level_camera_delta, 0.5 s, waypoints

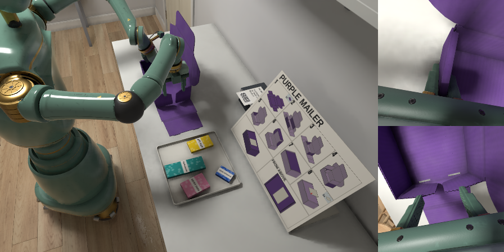R -59 739 765, -1 100 3, 94 0 35, 68. L -123 802 999, 44 88 17, 36 0 -93, 10. Base. Camera 828, 0 79 62, 100 0 0

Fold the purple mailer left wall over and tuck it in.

R502494495500500500501 L501508500500500497490 B500500500
